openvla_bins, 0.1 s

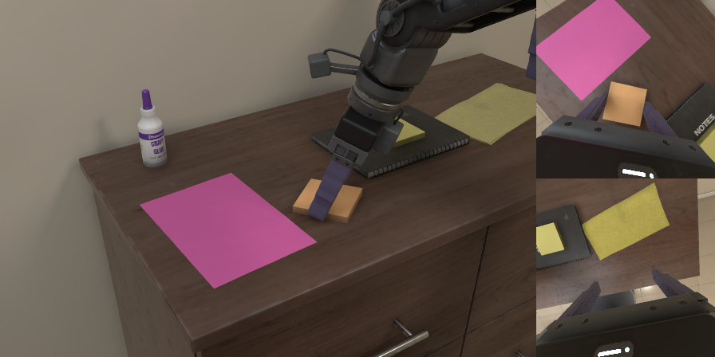R 438 -172 868, 2 85 52, 87 -28 42, 110. L 83 19 796, -30 74 61, 39 -49 78, 75. Camera 451, -2 -85 -52

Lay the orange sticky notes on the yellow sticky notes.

128 128 128 128 128 128 255 130 117 122 128 131 130 150
